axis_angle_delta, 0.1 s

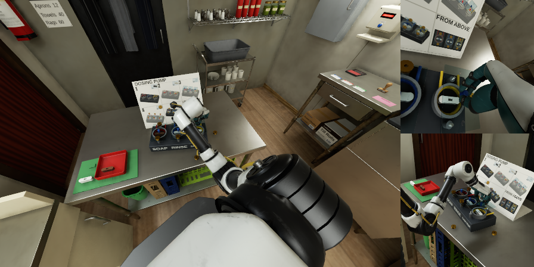R 469 -388 140, 0 0 -100, 54 -84 0, 4, tips 15 35 124, 24 55 126, 6 54 125, -10 43 56, -22 42 51. Base. Head -40 50. Camera 51 -53 683, 49 -41 -77, -64 -77 0

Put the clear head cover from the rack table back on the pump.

position: 0.1 0.7 -0.9; rotation: -0.10 0.43 -0.90 1.2; gripper: 0.0; thumb: 0.1 1.0 -0.3; index: -0.1 -0.5 -0.2; middle: 0.0 -0.6 -0.3; ring: 0.0 -0.1 0.0; little: 0.1 0.0 0.0
base: 0.0 0.0 0.0
